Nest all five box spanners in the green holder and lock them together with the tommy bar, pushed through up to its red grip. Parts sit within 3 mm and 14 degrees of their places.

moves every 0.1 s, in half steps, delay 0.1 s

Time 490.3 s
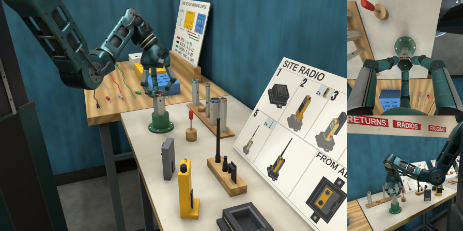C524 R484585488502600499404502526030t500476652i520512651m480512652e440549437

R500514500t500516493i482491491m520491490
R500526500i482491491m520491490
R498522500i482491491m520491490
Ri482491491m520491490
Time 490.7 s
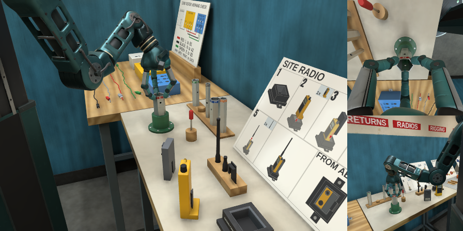C524 R484587488502600499404502526030t500476652i520512651m480511652e440549436

Ri482491491m520491490
R500500498i482491492m520491490
Rt500512495i486493494m515493493
R500500500t500504498i495498498m505498498
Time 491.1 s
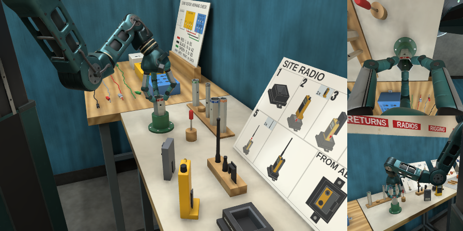C524 R484589488502600500404502526030t500476652i520512651m480511652e439550436

Rt500499500i501500500m499500500
Rt500499500
Rt500498500i501501500m499501500
Rt500498500i502501500m498501500
Rt500497500i503502500m497502500
Ri502501500
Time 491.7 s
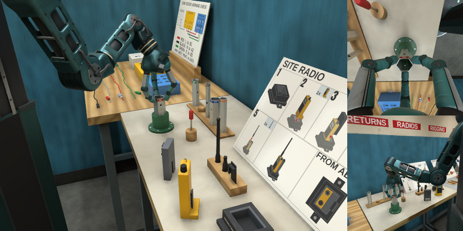C524 R484589488502600499404502526037t500472652i523513652m478513652e439550436

Rm497502500
Rt500499500i502501500
R500496500
R500480500t500499500
R500460500
